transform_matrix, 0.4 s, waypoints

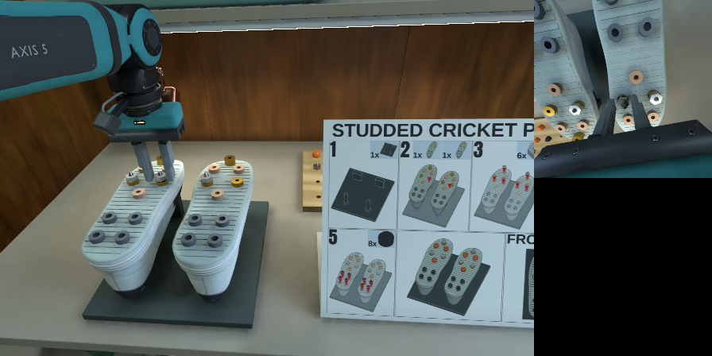R 454 -175 162, 0 0 -100, 23 97 0, 26. Base. Camera -83 -265 478, 82 -15 -55, -21 -98 -5
matrix: -0.973 0.229 -0.002 0.454 0.229 0.973 -0.003 -0.175 0.002 -0.004 -1.000 0.162; gripper: 0.026
base: 0.000 0.000 0.000

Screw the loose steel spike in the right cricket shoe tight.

matrix: -0.764 -0.646 -0.002 0.454 -0.646 0.764 -0.001 -0.175 0.002 0.000 -1.000 0.162
